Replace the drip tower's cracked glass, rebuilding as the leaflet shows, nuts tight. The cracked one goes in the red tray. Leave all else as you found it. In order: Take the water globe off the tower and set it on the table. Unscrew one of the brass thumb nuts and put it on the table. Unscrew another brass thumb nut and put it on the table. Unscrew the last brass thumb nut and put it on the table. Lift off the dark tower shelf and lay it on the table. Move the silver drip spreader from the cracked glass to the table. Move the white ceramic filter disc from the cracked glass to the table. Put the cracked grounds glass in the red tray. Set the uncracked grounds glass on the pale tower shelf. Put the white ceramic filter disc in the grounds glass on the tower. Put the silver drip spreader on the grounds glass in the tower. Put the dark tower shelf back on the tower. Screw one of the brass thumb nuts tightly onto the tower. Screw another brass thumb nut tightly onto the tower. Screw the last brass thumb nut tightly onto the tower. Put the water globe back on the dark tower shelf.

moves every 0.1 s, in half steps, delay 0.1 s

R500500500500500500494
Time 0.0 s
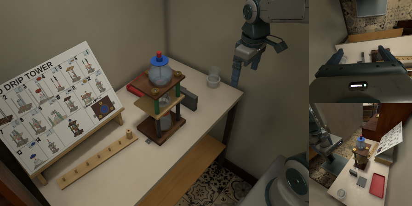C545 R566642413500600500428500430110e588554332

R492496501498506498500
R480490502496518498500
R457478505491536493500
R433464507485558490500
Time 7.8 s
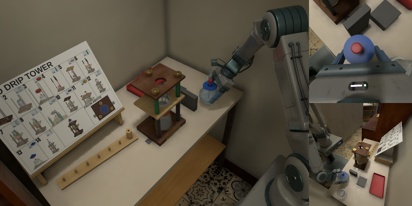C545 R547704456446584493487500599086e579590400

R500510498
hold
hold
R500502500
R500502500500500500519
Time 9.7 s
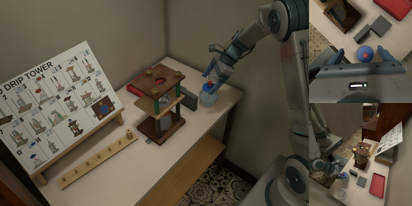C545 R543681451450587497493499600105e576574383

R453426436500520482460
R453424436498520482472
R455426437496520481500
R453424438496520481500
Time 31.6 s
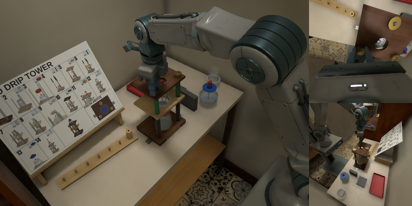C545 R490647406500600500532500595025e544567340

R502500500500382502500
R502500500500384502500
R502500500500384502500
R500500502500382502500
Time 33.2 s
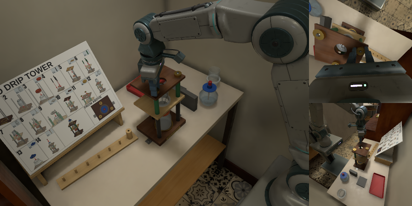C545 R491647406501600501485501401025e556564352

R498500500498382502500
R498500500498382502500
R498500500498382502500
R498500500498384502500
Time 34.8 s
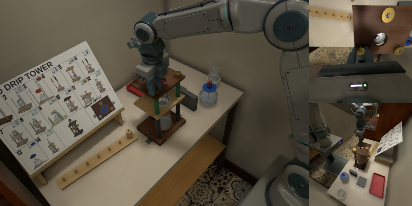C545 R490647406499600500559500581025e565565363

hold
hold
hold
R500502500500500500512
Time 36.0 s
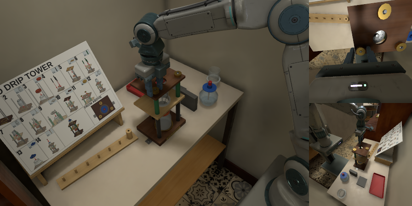C545 R490648406500600500577500564037e568567368

R500498500500618500500
R500498498500618500500
R500500500500618500500
R500500500500618498500
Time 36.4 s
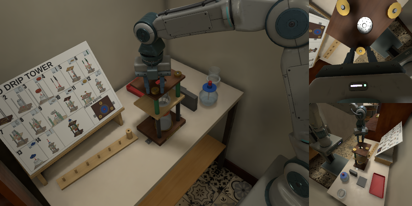C545 R490647406500600500600500497037e565565364

R500500500500618498500
R500500500500618500500
R502500500500618500500
R502498500500618500500
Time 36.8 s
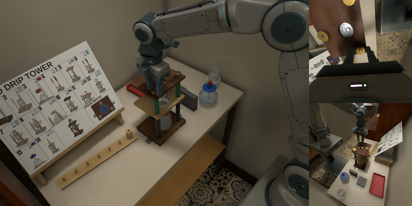C545 R490647406500600500557500418037e562565360

R500498500500616500500
R500500500500616500500
R502500500500618498500
R500500500500618498500
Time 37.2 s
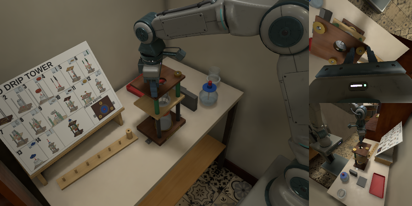C545 R490647406500600500479500402037e560564357

R500498500500618500500
R500500500500618500500
R502500500500618500500
R500500500500618500500
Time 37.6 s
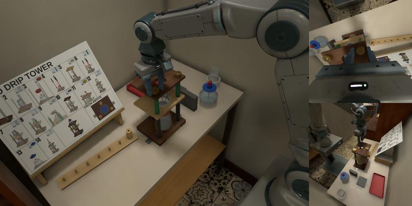C545 R490647406500600500413500450037e558564354

R500500500500618500500
R500500498500618500500
R500500498498618500500
R500498500500618500500
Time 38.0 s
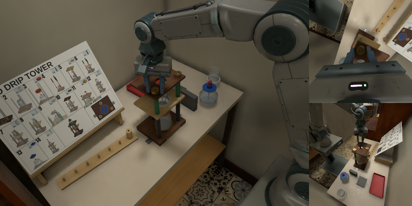C545 R490647406500600500405500530037e556564352

R502500502500618498500
R500500500500616498500
R500500500500618500500
R500498500500618500500
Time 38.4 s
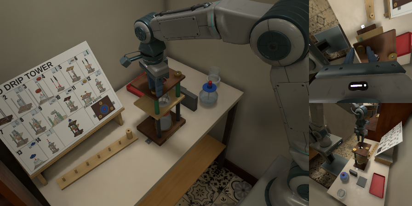C545 R491647406500600500458500591037e554564349

R500500500500618500500
R500500500500606500500
R500500500500578500500
R502500500500552500500
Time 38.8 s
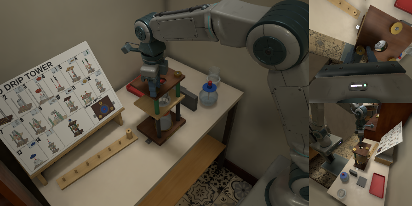C545 R490647406500600500536500593037e552564346

R502500500500538498500
R500502500498536498500e472508477
R500504500498538500500e447516454
R498502500500534500500e438522443
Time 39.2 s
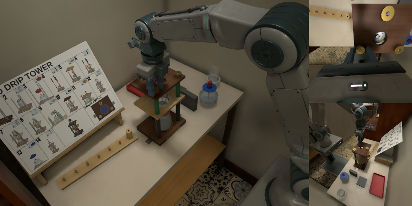C545 R491647406500600500564500576037e549565344

R500498500500520500500
Re484508484
hold
R500500498500500500500
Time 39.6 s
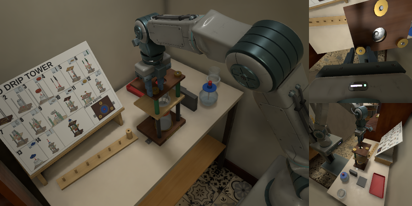C545 R491647406500600500576500565037e541568337

hold
R502500502500500500463
hold
R500500500
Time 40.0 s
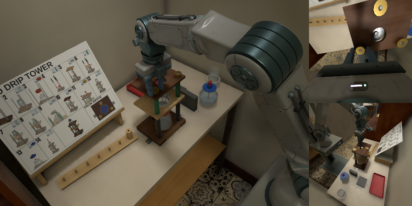C545 R491647406500600500576500565037e541568336

hold
R500500500500490500500
R500500500502452500500
R500500500502414500500
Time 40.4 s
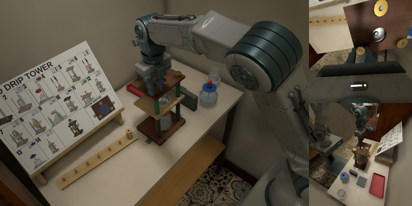C545 R491647406500600500574500567027e541568336

R500500500500392502500
R500500500500388502500
R500500500502388502500
R500500500500388502500
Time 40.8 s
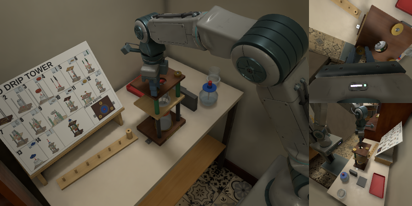C545 R491647406500600500516500599027e545566340

R500500500500388502500
R500500500500388502500
R500500498500388502500
R500500498500388502500
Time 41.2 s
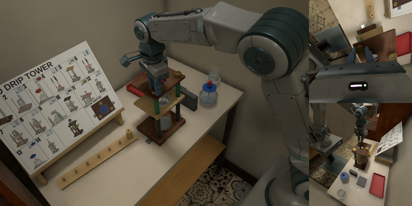C545 R491647406501600500441500581027e548565343

R500500498500388502500
R500500498500390504500
R500500498498390504500
R500500498498388502500
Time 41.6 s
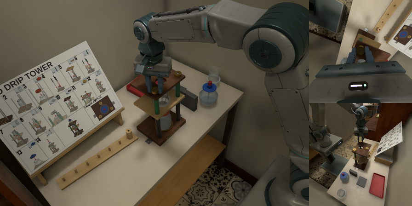C545 R490647406501600500401501516027e551564346

R500500498500388502500
R500500498498388502500
R500500498498388502500
R500500498498388502500
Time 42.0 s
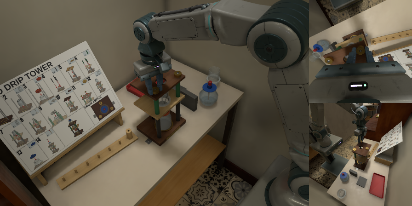C545 R490647406501600501419501441027e553564349

R502500498498388502500
R502500498498388502500
R502498498498388502500
R502498498498388502500
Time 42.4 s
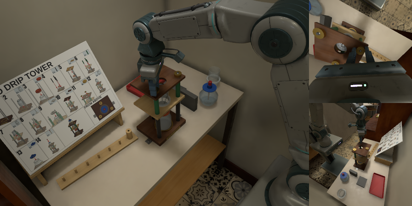C545 R490647406501600501475501403027e555564351

R502498498498390500500
R502496500498390500500
R500496500498388500500
R500496500498388500500
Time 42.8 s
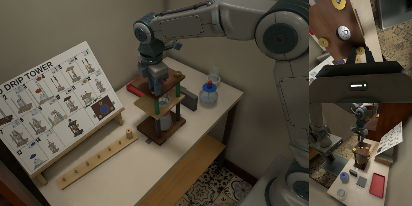C545 R490647406500600501559501419027e558564353

R500494500498388500500
R500494500498388500500
R500494502498388500500
R500492502500388500500
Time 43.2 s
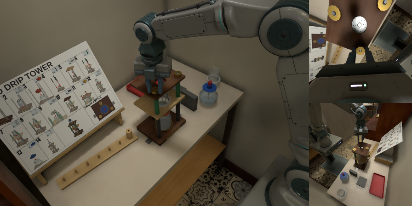C545 R490647406500600501599500485027e560564356

R500494500500388500500e505502509
R500498500500398500500
R498500500500436500500
hold
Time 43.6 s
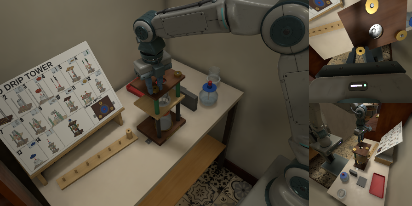C545 R490646406500600500581500558027e561564358

hold
R498498500
R498490500
R498480500
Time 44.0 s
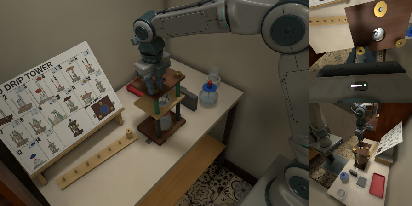C545 R490646406500600500575500566027e562564359

R494468495500508502500
R490466485500520500500
R480480466500548500500
R470502448500574500500
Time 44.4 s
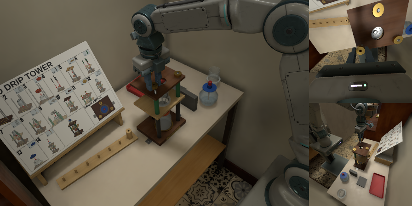C545 R489640405500600500579500562027e562564357

R466530444500592500500
R469552450500600498500
R473570457500604500500
R474578461500606500500
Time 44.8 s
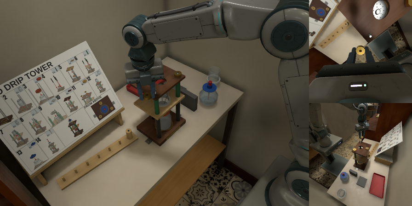C545 R483645394500600500600500507027e558563353

R478582463500606500500
R478584465500606500500
R480586466500606500500
R478586465500606500500e448520482
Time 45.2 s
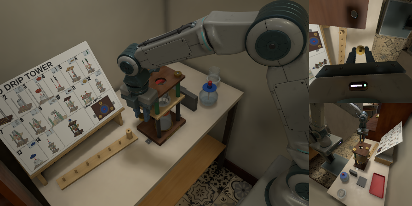C545 R478662387500600500578500438027e551566351

R480586466500606500500
R478586465500604500500
R479586468500604500500
R479586468498604500500
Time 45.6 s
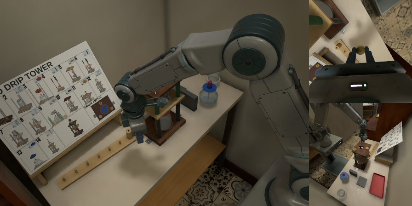C545 R474680380500600500516500401027e540571348

R480588466498604500500
R479590468500598500500
R485592476500572498500
R491588487500542500500
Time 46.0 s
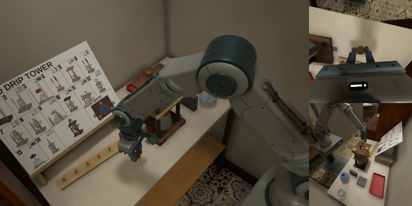C545 R470698373500600500447500415027e528579343

R496570496500518500500
R500548498
R500530500
R500520500
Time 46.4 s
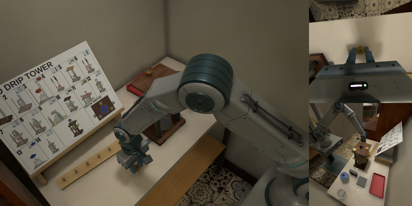C545 R469713371501600500432500427027e519587343

R500512500
hold
hold
R500504500500500500513
